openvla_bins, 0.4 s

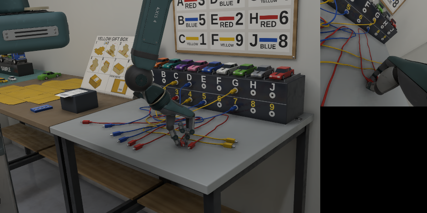R 66 101 1028, 9 96 26, 96 -15 24, 1, tips 16 34 124, 16 56 126, 7 44 66. Base. Camera 407, -7 -96 -28

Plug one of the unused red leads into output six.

127 128 128 80 72 89 0 128 128 128 128 128 128 128 128 128 128 128 128
